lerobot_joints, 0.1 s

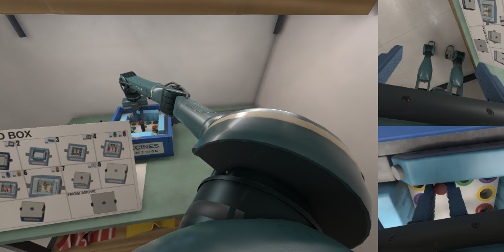R joints 79 34 -65 26 -111 91 35, 603 -458 887, -1 0 -100, -70 -71 1, 19. L joints 114 22 -78 76 108 -115 60, 469 103 1190, 0 0 -100, 0 -100 0, 110. Torso joints 368. Base. Head -59 38. Camera 74 -74 1309, 41 -68 -61, -86 -51 0
{"right_j1.pos": 79.2, "right_j2.pos": 34.1, "right_j3.pos": -64.9, "right_j4.pos": 26.3, "right_j5.pos": -111.3, "right_j6.pos": 91.0, "right_j7.pos": 34.8, "right_grip.pos": 17, "left_j1.pos": 113.6, "left_j2.pos": 21.9, "left_j3.pos": -77.6, "left_j4.pos": 75.6, "left_j5.pos": 107.6, "left_j6.pos": -115.1, "left_j7.pos": 60.0, "left_grip.pos": 100, "t1.pos": 368.1, "forward.pos": 0.0, "left.pos": 0.0, "turn_left.pos": 0.0, "pan.pos": -59.1, "tilt.pos": 37.8}

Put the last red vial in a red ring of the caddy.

{"right_j1.pos": 79.4, "right_j2.pos": 33.8, "right_j3.pos": -64.9, "right_j4.pos": 25.5, "right_j5.pos": -111.2, "right_j6.pos": 91.0, "right_j7.pos": 34.4, "right_grip.pos": 10, "left_j1.pos": 113.6, "left_j2.pos": 21.9, "left_j3.pos": -77.6, "left_j4.pos": 75.6, "left_j5.pos": 107.6, "left_j6.pos": -115.1, "left_j7.pos": 60.0, "left_grip.pos": 100, "t1.pos": 368.1, "forward.pos": 0.0, "left.pos": 0.1, "turn_left.pos": 0.0, "pan.pos": -59.1, "tilt.pos": 37.8}
